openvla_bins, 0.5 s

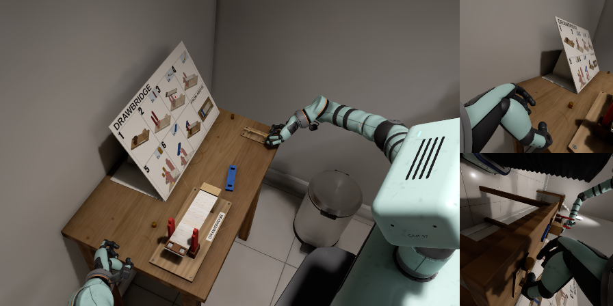R 129 -62 1375, -81 5 58, -39 70 -60, 18, tips 14 18 90, 14 61 92, 5 37 62. L -272 259 1028, 46 4 89, 70 59 -39, 22, tips 13 -15 91, 13 -63 92, 5 -37 62. Base. Camera 1842, 8 -63 -78

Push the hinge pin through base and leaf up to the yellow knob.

127 134 135 128 129 130 57 128 128 128 128 128 128 128 128 128 128 128 128 128 128 128 72 128 128 128 128 128 128 128 128 128 128 128 128
